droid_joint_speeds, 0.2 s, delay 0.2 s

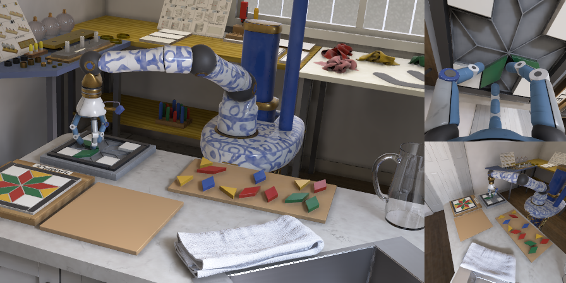R joints 2 62 -73 75 58 82 -53, 496 -342 40, 0 -1 -100, 95 -30 0, 46, tips 0 -31 147, 27 15 147, -27 16 147. Torso joints 523. Base. Camera 2135 602 789, -88 -29 -36, -34 94 7

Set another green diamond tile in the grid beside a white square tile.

[0.01, -0.06, -0.02, -0.05, -0.05, 0.06, 0.03, 0.65, 0.000, 0.000, 0.000, 0.000, 0.000, 0.000, 0.000, 0.000, 0.000, 0.000, 0.000, 0.000, 0.00]
